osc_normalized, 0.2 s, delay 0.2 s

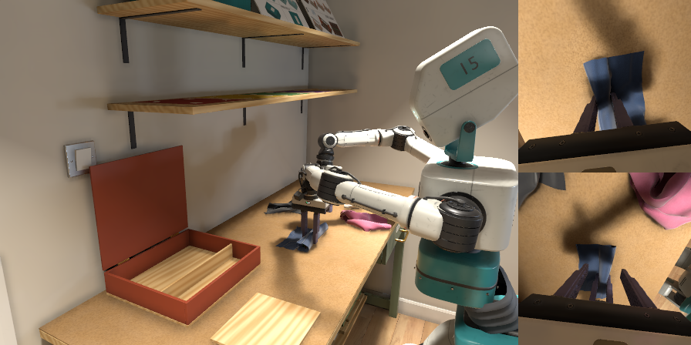R 527 -183 108, 0 24 -97, -100 -1 0, 77. L 522 -89 14, 0 -3 -100, 100 2 0, 31. Base. Camera 30 1109 596, 49 -83 -25, -86 -51 -1

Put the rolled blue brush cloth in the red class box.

[0.000, 0.000, 0.000, 0.000, 0.000, 0.000, -0.20, 0.001, 0.003, 0.004, 0.002, -0.004, -0.012, 0.63, 0.000, 0.000, 0.000]
